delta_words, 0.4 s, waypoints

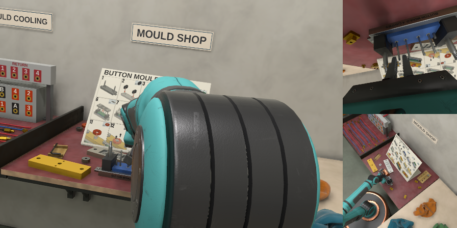R -31 361 901, 11 71 69, -99 0 15, 15. Base. Camera 444, 3 24 97, 99 -11 0

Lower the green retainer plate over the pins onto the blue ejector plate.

R right 1 up 71 away 2 tipnear 16 cw 14 tipleft 4
